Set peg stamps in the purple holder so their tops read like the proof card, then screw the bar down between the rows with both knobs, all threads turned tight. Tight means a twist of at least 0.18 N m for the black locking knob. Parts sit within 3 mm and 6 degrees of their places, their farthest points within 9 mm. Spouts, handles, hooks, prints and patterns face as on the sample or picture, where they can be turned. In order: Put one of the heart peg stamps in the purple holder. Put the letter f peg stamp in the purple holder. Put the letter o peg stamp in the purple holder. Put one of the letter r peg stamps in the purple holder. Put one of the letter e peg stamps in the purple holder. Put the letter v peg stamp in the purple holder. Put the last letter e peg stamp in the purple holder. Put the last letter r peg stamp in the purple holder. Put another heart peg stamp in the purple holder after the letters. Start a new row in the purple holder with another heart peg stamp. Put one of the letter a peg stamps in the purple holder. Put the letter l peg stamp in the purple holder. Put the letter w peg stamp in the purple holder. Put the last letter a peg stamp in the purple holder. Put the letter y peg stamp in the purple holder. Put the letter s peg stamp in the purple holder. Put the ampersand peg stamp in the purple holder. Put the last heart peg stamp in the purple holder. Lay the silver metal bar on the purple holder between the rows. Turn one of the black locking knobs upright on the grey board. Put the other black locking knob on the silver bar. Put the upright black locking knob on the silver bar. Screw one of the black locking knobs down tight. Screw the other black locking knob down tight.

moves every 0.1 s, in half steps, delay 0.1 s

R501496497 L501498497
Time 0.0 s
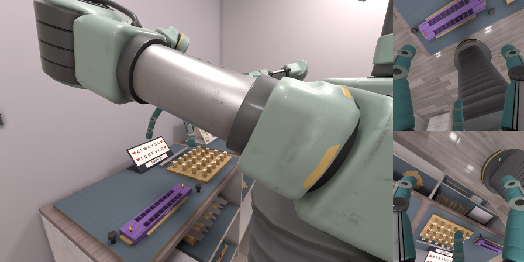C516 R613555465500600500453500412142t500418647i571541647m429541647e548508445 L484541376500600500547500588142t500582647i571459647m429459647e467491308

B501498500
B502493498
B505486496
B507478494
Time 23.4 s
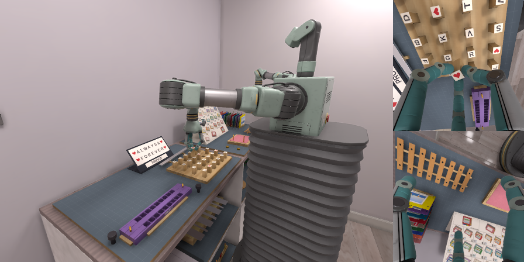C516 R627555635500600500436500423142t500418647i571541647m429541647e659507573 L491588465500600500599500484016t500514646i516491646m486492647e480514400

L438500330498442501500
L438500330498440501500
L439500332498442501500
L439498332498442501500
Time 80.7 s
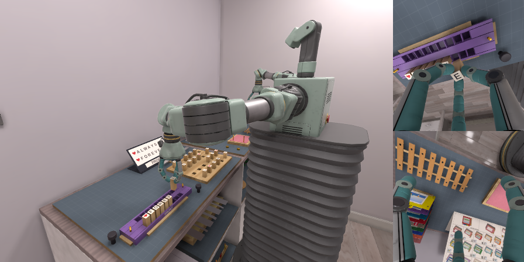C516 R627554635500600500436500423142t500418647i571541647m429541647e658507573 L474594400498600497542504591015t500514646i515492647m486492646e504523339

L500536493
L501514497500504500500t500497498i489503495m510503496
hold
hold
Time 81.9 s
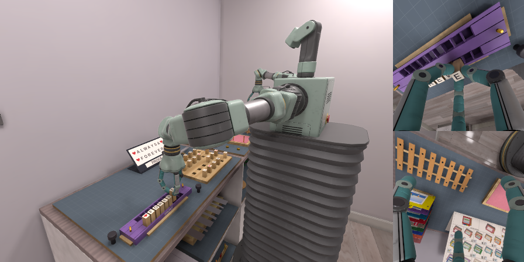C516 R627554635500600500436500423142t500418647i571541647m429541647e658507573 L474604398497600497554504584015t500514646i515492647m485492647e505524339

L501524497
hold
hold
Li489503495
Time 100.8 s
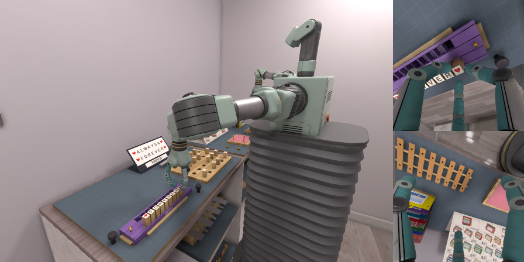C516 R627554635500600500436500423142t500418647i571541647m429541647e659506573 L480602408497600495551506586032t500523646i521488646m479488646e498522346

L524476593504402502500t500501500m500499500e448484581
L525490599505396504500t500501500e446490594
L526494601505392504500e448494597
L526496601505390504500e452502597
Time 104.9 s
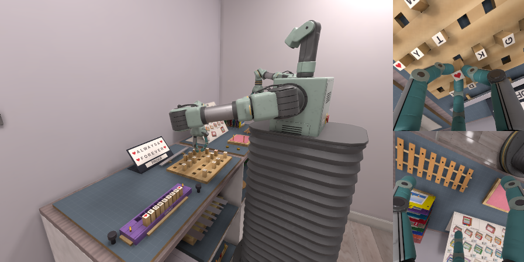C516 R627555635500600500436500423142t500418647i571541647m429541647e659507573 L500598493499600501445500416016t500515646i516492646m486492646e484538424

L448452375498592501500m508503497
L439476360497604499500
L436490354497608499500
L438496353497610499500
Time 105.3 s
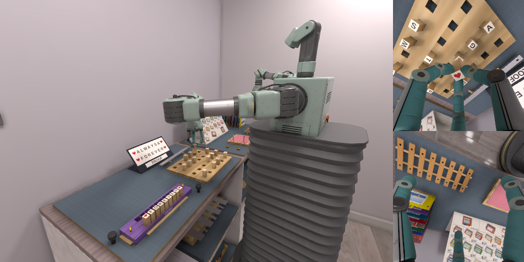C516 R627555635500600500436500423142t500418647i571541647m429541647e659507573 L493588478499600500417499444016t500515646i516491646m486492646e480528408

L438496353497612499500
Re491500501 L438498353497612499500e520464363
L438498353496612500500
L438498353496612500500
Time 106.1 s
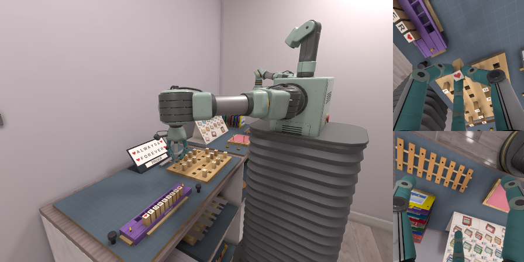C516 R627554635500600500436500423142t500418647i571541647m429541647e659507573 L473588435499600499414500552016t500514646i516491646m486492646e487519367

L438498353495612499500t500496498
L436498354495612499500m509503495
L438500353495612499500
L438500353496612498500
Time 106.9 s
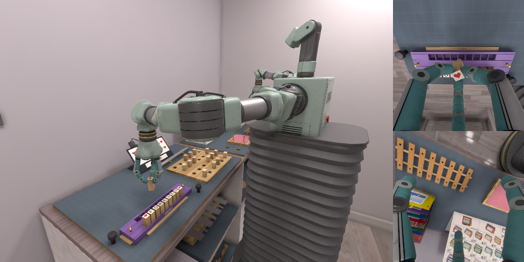C516 R627554635500600500436500423142t500418647i571541647m429541647e658507573 L454588392498600497512503599016t500514646i516491646m486492646e502522341

L463570413497568499500
L478576446497542499500
L490556476498520501500i491504496m508502497
L499532491
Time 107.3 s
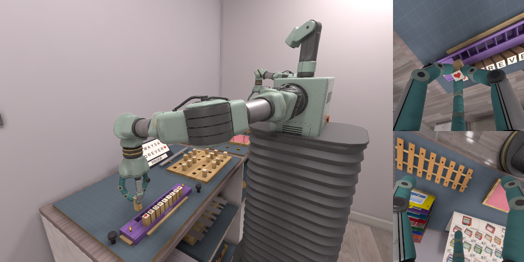C516 R626554635500600500436500423142t500418647i571541647m429541647e658507573 L447597376498600497550504586016t500514646i516491646m486492646e505524338

hold
hold
hold
L502498499
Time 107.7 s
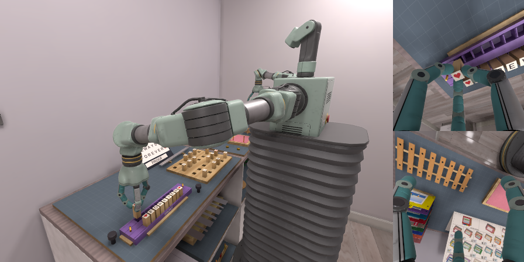C516 R627554635500600500436500423142t500418647i571541647m429541647e658507573 L447601375498600496553504585016t500514645i516491646m486491646e504524339

hold
L502500499504496502500
L503500498506490503500
L505506497
L503512498
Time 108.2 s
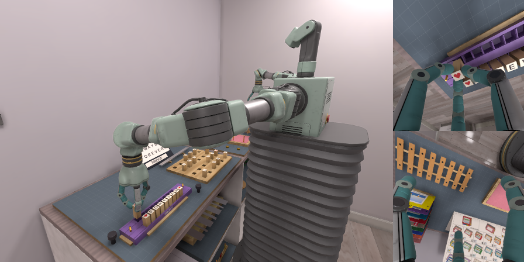C516 R626554635500600500436500423142t500418647i571541647m429541647e658507573 L447602375497600497552504585016t500514645i516491646m486491646e505524338

L503520498
L502526499
L502526499
L500522500
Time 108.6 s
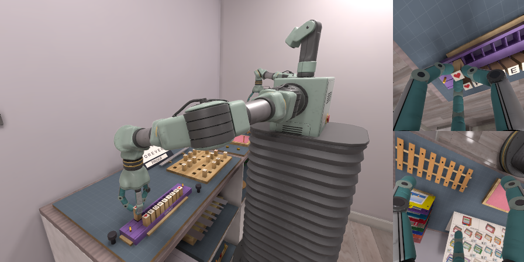C516 R627554635500600500436500423142t500418647i571541647m429541647e658507573 L447604375497600499549503587016t500514645i516491646m486491646e505525338

L502514499
hold
Lt500497499i490503495m509503496
hold
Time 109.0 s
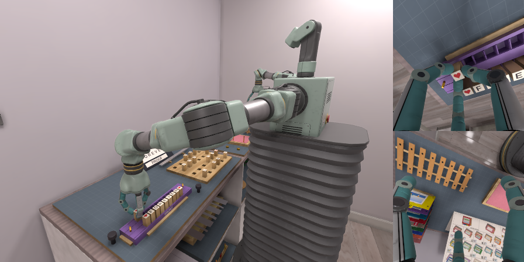C516 R626554635500600500436500423142t500418647i571541647m429541647e658507573 L447607375497600499549503587016t500514645i516491646m486491646e505525339

hold
Lt500498499i495502498m505502498
L502494499t500500499i500500501m501500500
Lt500501500i501499500m499499500
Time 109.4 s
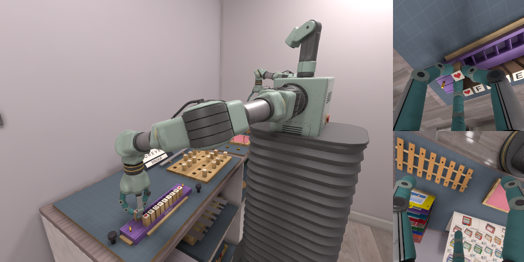C516 R627554635500600500436500423142t500418647i571541647m429541647e658507573 L447607375497600499549503587016t500514646i516491646m486491646e505525339

L502488499t500503500i502499500m498498500
L502468499502498499500t500504500i503498499m497498499
L504444507502492499500t500509500i507496500m493496500
L515436533503466501500i505497500
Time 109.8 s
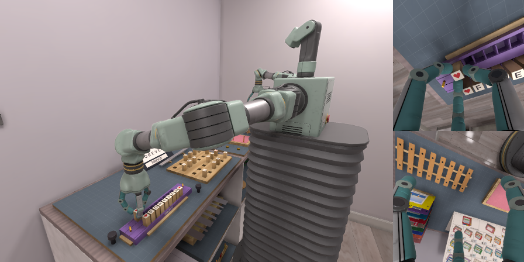C516 R627554635500600500436500423142t500418647i571541647m429541647e658507573 L447606375497600499549503587022t500517646i518490646m484490646e505525338

L526442564503436501500t500506501
L536462590503408501500t500503501
L540478604503394501500m499500500e468488533
Re492498502 L543490609503388498500e462486543
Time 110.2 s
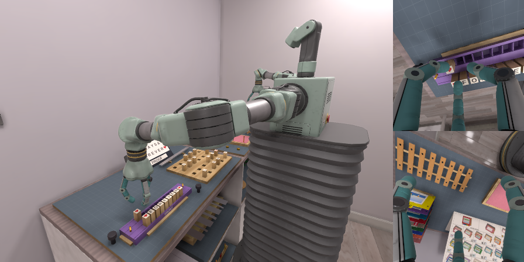C516 R627554635500600500436500423142t500418647i571541647m429541647e658507573 L450598382497600500527501596035t500525646i523487646m478487646e505524338

L546496610503386498500e459486549
L546498610504386500500e457488553
L546498610504384500500
L546496610504384500500
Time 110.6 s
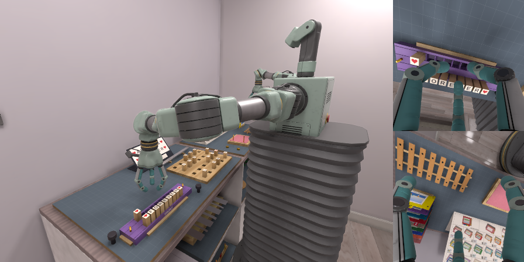C516 R627555635500600500436500424142t500418647i571541647m429541647e658507573 L456597399497600499470500595036t500526647i523487646m478487646e500522345

L546498610504384500500
L546498610503384498500
L544498611503384498500
L544498611503384498500
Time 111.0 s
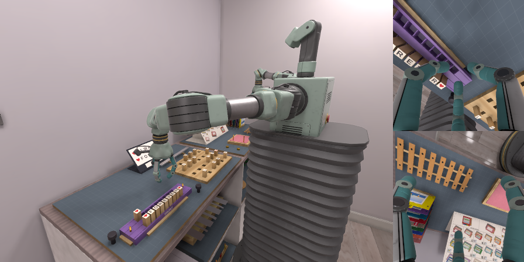C516 R627554635500600500436500423142t500418647i571541647m429541647e658506573 L462597415498600499422499562036t500526647i523487646m478487646e493521354

L546498610502384499500
L546498610502386499500e458508594
L546498610502386499500e463506596
L544498611503384501500e467510598
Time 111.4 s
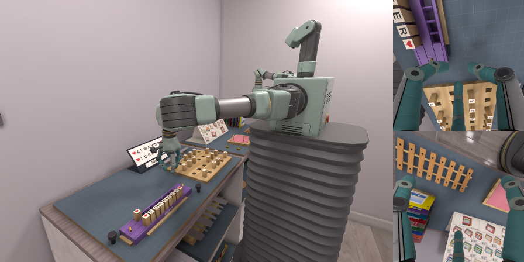C516 R627554635500600500436500423142t500418647i571541647m429541647e659506573 L469597432499600499400499508036t500526647i523487646m478487646e487522366

L546498610502384499500
L546500610502384499500
L543504605503390498500
L534524587502410499500
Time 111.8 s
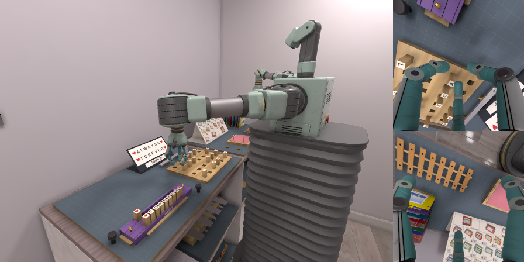C516 R627555635500600500436500423142t500418647i571541647m429541647e659507573 L476597449499600499413499451036t500526647i523487646m478487646e482524380

L525540562502434499500
L515540533
hold
L504510502503492501500
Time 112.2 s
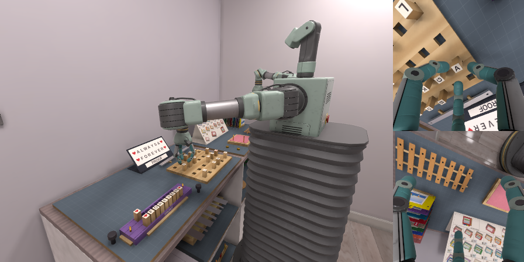C516 R627555636500600500436500423142t500418647i571541647m429541647e659507573 L480602461500600499439500421036t500526647i523487646m478487646e481530391

L502502499
hold
L501498497500500500500
L501500497t500496500i497501500m503502500
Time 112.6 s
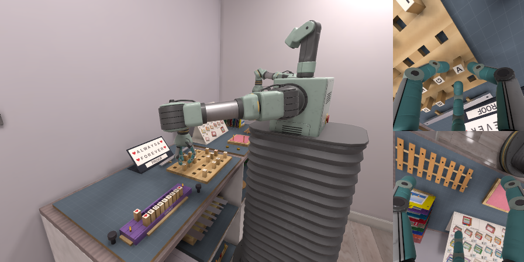C516 R627554635500600500436500424142t500418647i571541647m429541647e659507573 L480603462500600500442500418036t500526647i523487646m478487646e481531392

L499512498t500495500i496502500m504502500
L499524498500502500500t500495500m504502500
L499530498t500495500i496502500m504502500
L500526496t500495500i496502500m504503500
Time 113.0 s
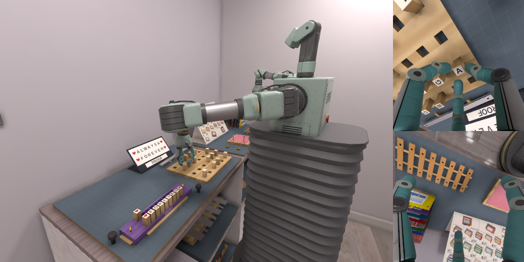C516 R627555635500600500436500423142t500418647i571541647m429541647e659507573 L480605462500600500442500419027t500521647i520489646m481489646e481532392

L501516497t500495500m504503500
L501508497t500495500i496502500m504503500
Lt500495500i496502500m504502500
L501496497t500499500i499500500m501500500
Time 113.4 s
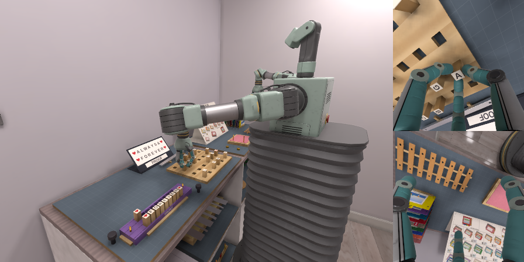C516 R627555635500600500436500423142t500418647i571541647m429541647e659507573 L480608462500600500441500419018t500515647i516491647m484491647e481534392

L501474497t500497498i496503497m506503497
L500444496500502500500t500495496i492505495m509505494
L497408488500510500500m509505495
L492384475500524500500t500495498i492503497
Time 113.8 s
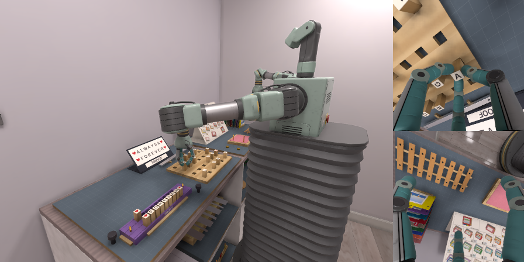C516 R627555635500600500436500423142t500418647i571541647m429541647e659507573 L480604462500600500441500419016t500514646i516492646m486492646e481532392

L484396449500552500500m507503497
L474422423498580501500
L467456404498600501500
L464478394497610499500
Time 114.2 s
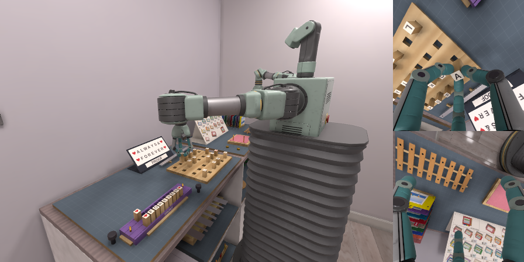C516 R627555635500600500436500423142t500418647i571541647m429541647e659507573 L478590455499600500422499437015t500514646i515491646m486492646e481523386

L463490392497614499500
L463496392497616499500e528478417
L461498393497616499500
L463498392497616499500
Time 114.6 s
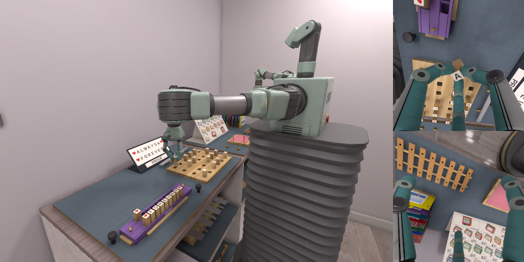C516 R627554635500600500436500423142t500418647i571541647m429541647e659507573 L472588439499600499400499490015t500513646i515491646m486492646e485519372

L463500392497616499500
L463500392497616499500
L463498392497616499500
L463498392497616499500
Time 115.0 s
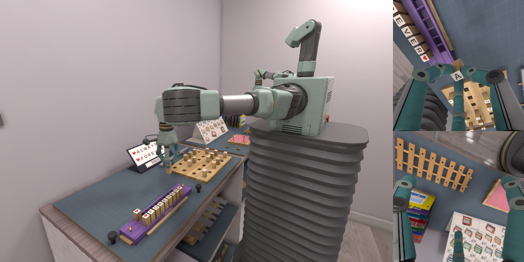C516 R627554635500600500436500423142t500418647i571541647m429541647e659506573 L466588423499600499412500548015t500513646i515491646m486492646e490518360

L463498392497616499500
L463498392496616500500
L463498392496616500500
L463498392495616499500
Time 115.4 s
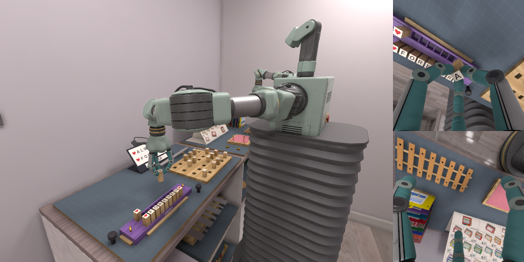C516 R627554635500600500436500423142t500418647i571541647m429541647e659506573 L460588407498600498454501589015t500513646i515491646m486492646e496519349

L463498392496616498500
L463504392496616498500i492503496m508502497
L464522394496614498500
L466546402496606498500
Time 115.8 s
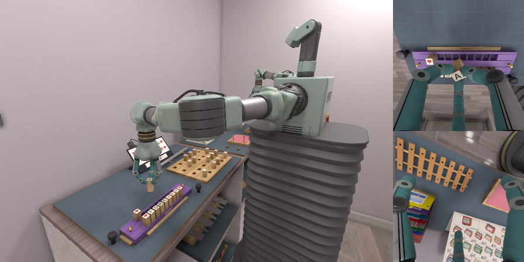C516 R627554635500600500436500423142t500418647i571541647m429541647e659506573 L454589391498600497511503599015t500513646i515491646m486492646e502521342

L476568426496580498500
L486576455497550499500
L495558480
hold
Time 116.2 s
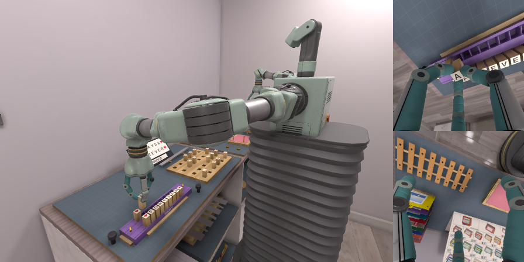C516 R627554635500600500436500423142t500418647i571541647m429541647e658506573 L450598380498600497550504586015t500513646i515491646m486492646e505523339

L501512497501504502500
hold
hold
hold
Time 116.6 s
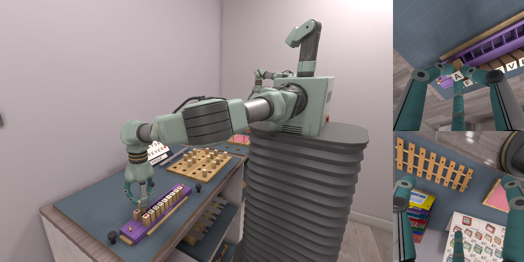C516 R627554635500600500436500423142t500418647i571541647m429541647e658506573 L450601380497600497552504585015t500513646i515491646m486492646e504523339

L502500499499500498500
L503502501501500497500i491502496m509503496
L504508500
L504514500501500497500
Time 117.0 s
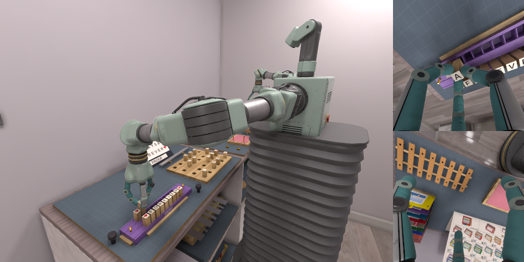C516 R627554635500600500436500423142t500418647i571541647m429541647e659506573 L450602380498600497552504585015t500513646i515491646m486492646e504523339

L503520498
L502526499
L502526499
L502522499
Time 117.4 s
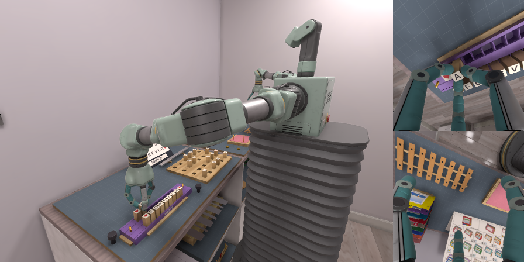C516 R627554635500600500436500423142t500418647i571541647m429541647e658506573 L450605380499600497553503585015t500513646i515491646m486492646e504524340

L502514499
hold
hold
hold
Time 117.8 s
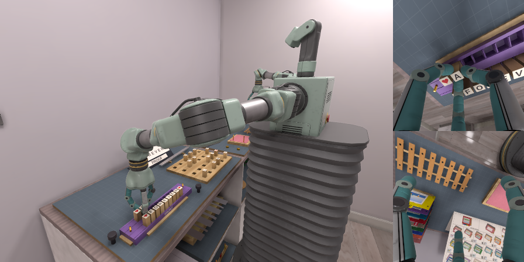C516 R627554635500600500436500423142t500418647i571541647m429541647e659506573 L450607380499600497552503585015t500513646i515491646m486492646e503524341

hold
Lt500499499i496502498m505502498
L502496499t500501500i499500500m501500500
L502494499t500502500i501499500m499499500
L502488499t500503500i502498500m497498500
L503466501t500504500i503498500m497498500
L508444507t500510500i507496500m493496500
L537436539
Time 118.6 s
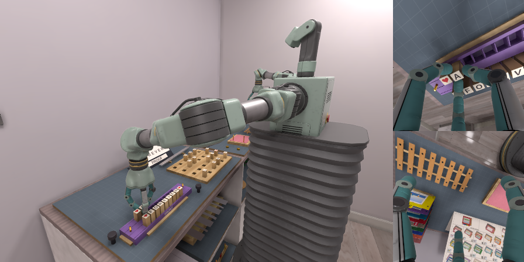C516 R627554635500600500436500423142t500418647i571541647m429541647e659506573 L450606380499600497553503585021t500516646i517489646m483490646e503524340

L568444576t500507501i503499501
L597462610502498499500m498499500
Re493500500 L612478629i500501500e476486526
L619490637t500501500e461482541
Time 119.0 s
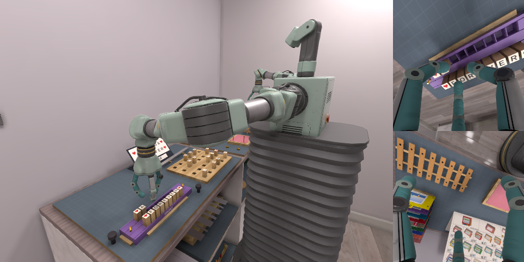C516 R627554635500600500436500423142t500418647i571541647m429541647e659506573 L457598389499600497552503585036t500525647i523487647m477487647e504523339

L623494639502500499500e451478559
L624496638e442476575
L626498637503500498500e435478596
L625498640
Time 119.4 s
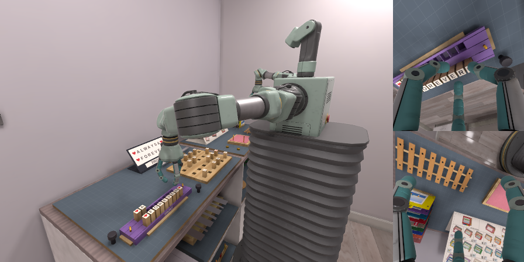C516 R627554635500600500436500423142t500418647i571541647m429541647e658506573 L475597410499600497552503585036t500526647i522487646m477487647e498521346

L624498638
L624500638503500498500
L619506632
L596524606503498498500
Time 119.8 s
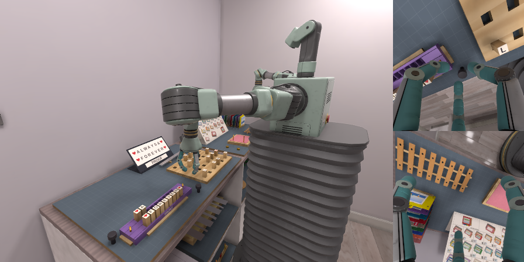C516 R627554635500600500436500423142t500418647i571541647m429541647e658506573 L493597431499600498552502585036t500526647i522487646m477487647e488518364

L567542572
L538540538503498498500
L518528515
hold
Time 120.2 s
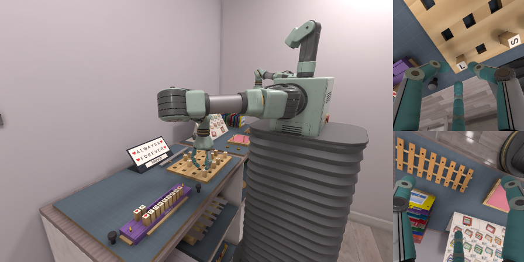C516 R627555636500600500436500423142t500418647i571541647m429541647e659506573 L506602445500600499552501586036t500526647i523487646m477487647e482521382

hold
hold
hold
L501510497t500496500i497501500m504502500
L500524496500502500500t500495500i496502500
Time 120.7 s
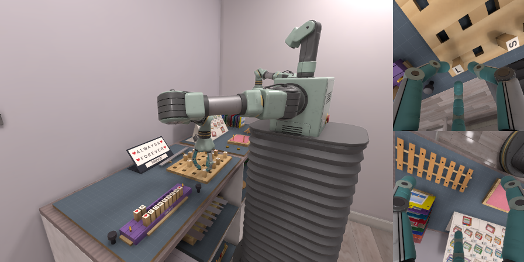C516 R627555635500600500436500423142t500418647i571541647m429541647e659506573 L507603446500600500552500586036t500526647i523487646m477487647e482522383

L500530496t500495500m504503500
L500526496t500495500i496502500m504503500e498510508
L501516497t500495500i496502500m504503500
L501508497t500495500i496502500m505502500
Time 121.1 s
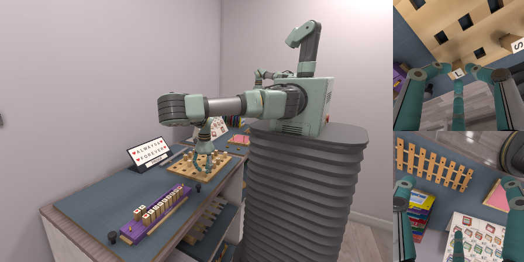C516 R627555635500600500436500423142t500418647i571541647m429541647e659506573 L506607445500600500552500585026t500521647i519489646m481490647e481524384

Lt500495500i496502500m505502500
L501496497t500495500i499501500m502501500
L501474497t500497500i501500500m500500499
L500446496t500497498i495503498m506503497
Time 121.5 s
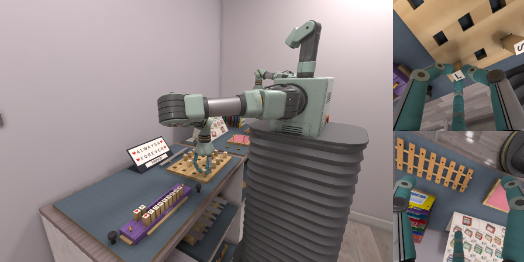C516 R627555635500600500436500423142t500418647i571541647m429541647e659506573 L506608445500600500552500585018t500515647i516491647m485491647e481524384

L494408490t500495497i490505495m510506495
L482386478i489505495
L456396445m509504496
L428422412498500501500i491503496m509503496
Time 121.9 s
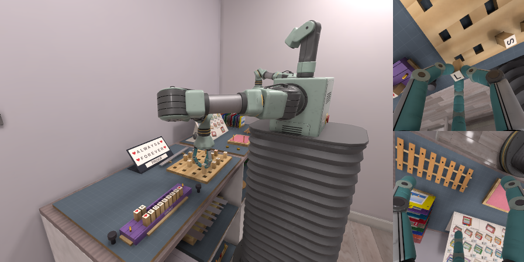C516 R627555635500600500436500423142t500418647i571541647m429541647e659506573 L506598445500600500552500585015t500513646i515492646m486493646e482519381

L402456383
L389478368498500501500
L383492362498500501500m509502496
L382496361497500502500
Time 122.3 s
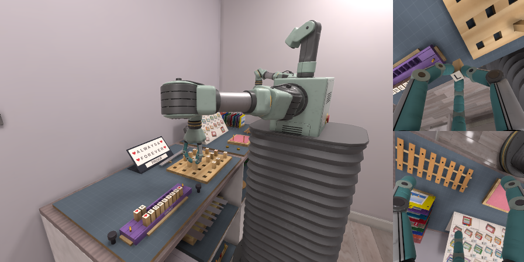C516 R627554635500600500436500423142t500418647i571541647m429541647e659506573 L493588431500600500552501585015t500513646i515492646m486493646e489515362

L382498361
L382498361
L382498361497500502500
L383504362
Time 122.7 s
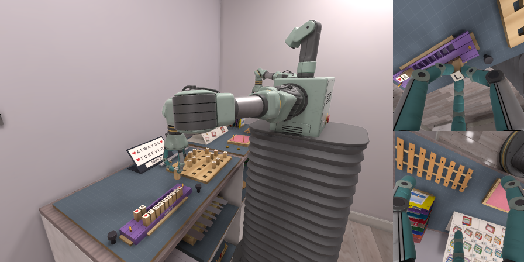C516 R627554635500600500436500423142t500418647i571541647m429541647e658506573 L475588410499600499552502585015t500513646i515492646m486492646e499519345

L391524372
L403548385498502504500
L433568416
L461576449
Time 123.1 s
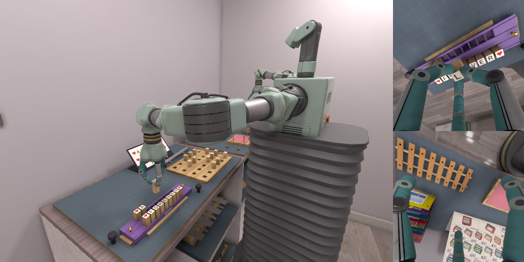C516 R627554635500600500436500423142t500418647i571541647m429541647e658506573 L458591391499600498552502585015t500513646i515492646m486492646e504522339

L484558477
L495534491
hold
L502502499t500497498i490503496m510502496
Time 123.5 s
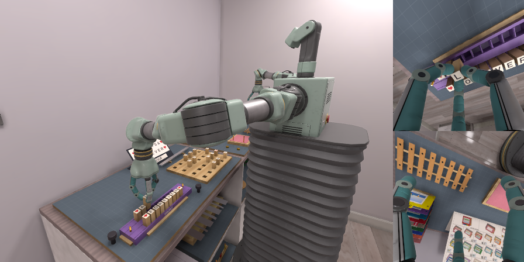C516 R626554635500600500436500423142t500418647i571541647m429541647e658506573 L453601385498600497553504585015t500513646i515492646m486492646e504524339

hold
hold
L503500501500498500500i490502496
L503502501t500497499
